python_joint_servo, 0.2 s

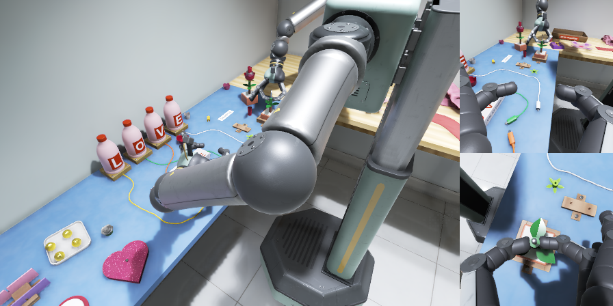R joints 91 66 -120 118 -40 19 122, 382 -176 887, -14 62 -77, 95 29 6, 7, tips 0 -15 129, 23 85 141, 0 10 130, -23 86 141. L joints 88 97 -127 107 -15 67 127, 350 318 993, 13 -98 -14, -99 -14 0, 46, tips 0 33 129, 23 -96 135, 0 -31 131, -23 -103 129. Torso joints 766. Base. Camera -28 801 1492, 42 -63 -65, -85 -52 -4
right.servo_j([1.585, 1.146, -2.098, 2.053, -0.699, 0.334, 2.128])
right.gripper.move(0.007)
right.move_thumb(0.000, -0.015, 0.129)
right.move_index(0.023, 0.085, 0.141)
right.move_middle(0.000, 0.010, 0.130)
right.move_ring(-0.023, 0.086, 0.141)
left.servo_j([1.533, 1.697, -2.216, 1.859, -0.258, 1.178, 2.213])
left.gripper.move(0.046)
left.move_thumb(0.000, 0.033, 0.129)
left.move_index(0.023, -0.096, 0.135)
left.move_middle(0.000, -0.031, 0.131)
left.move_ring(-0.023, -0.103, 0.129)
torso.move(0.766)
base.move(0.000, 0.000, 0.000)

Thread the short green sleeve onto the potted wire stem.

right.gripper.move(0.000)
right.move_thumb(0.000, -0.014, 0.129)
right.move_index(0.023, 0.087, 0.140)
right.move_middle(0.000, 0.006, 0.129)
right.move_ring(-0.023, 0.088, 0.140)
left.gripper.move(0.047)
left.move_thumb(0.000, 0.033, 0.130)
left.move_index(0.023, -0.100, 0.131)
